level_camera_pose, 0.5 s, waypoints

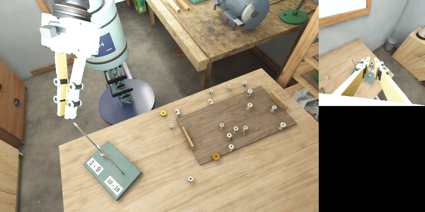R -315 430 319, -28 75 -59, -90 1 44, 16. Camera 805, -10 81 58, 99 12 0
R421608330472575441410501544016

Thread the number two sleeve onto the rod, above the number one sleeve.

R419612329470574440411500545000
